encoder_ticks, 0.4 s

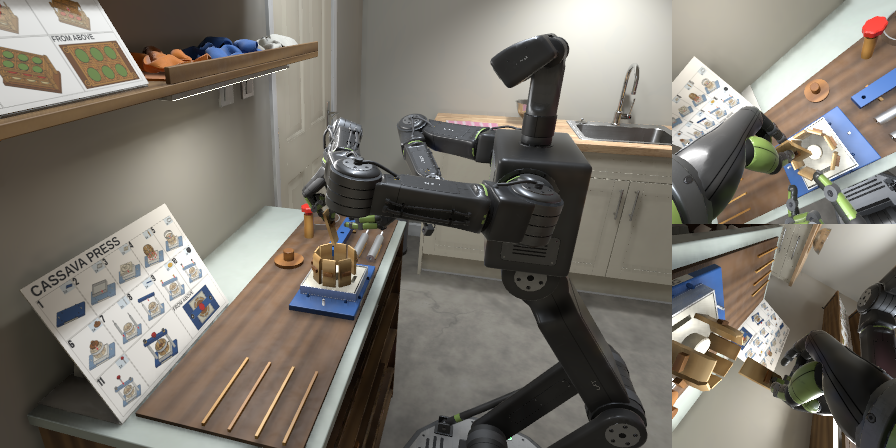R joints 92 32 -115 141 -11 -71 22, 420 1 219, 97 0 -26, 0 100 0, 17, tips 14 24 125, 15 69 125, 6 44 72, -10 40 66, -21 38 59. L joints 99 18 -88 94 78 -88 76, 483 1 225, -26 -1 -96, -96 1 26, 0, tips 15 -38 124, 16 -56 125, 6 -45 63, -10 -43 56, -22 -42 51. Torso joints 431. Base. Camera 161 1078 699, 25 -88 -40, -96 -27 0
3093,2409,744,3656,1927,1236,2298,17,14,24,125,15,69,125,6,44,72,-10,40,66,-21,38,59,3172,2254,1050,3120,2933,1043,2912,0,15,-38,124,16,-56,125,6,-45,63,-10,-43,56,-22,-42,51,431,0,0,2048

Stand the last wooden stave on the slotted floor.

3092,2407,745,3653,1926,1237,2298,17,15,24,125,15,69,125,6,44,73,-10,40,66,-21,39,60,3172,2254,1050,3120,2933,1043,2913,0,16,-49,120,18,-44,121,6,-45,63,-11,-44,55,-21,-41,51,431,0,0,2048
